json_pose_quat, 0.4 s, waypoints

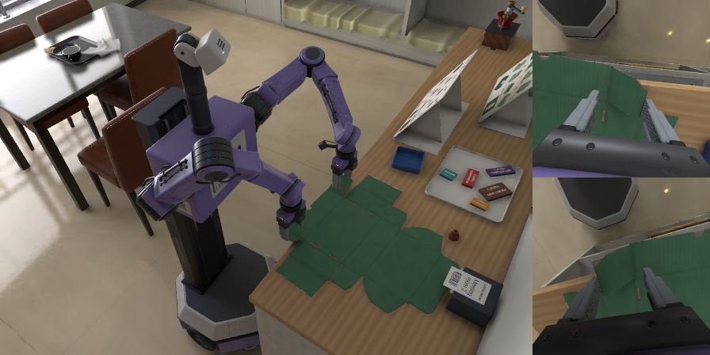R 348 20 59, 1 3 -100, 14 99 3, 68. L 391 313 60, 0 -3 -100, 14 99 -3, 68. Base. Camera 796 -718 1174, -42 57 -71, 84 54 -6
{"right": {"position": [0.348, 0.020, 0.059], "rotation": [0.002, 0.071, 0.997, 0.014], "gripper": 0.068}, "left": {"position": [0.391, 0.313, 0.060], "rotation": [0.000, -0.072, -0.997, 0.013], "gripper": 0.068}, "base": [0.000, 0.000, 0.000]}

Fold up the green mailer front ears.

{"right": {"position": [0.356, 0.075, 0.082], "rotation": [0.002, 0.070, 0.997, 0.031], "gripper": 0.064}, "left": {"position": [0.383, 0.259, 0.080], "rotation": [0.002, -0.072, -0.997, 0.032], "gripper": 0.064}}
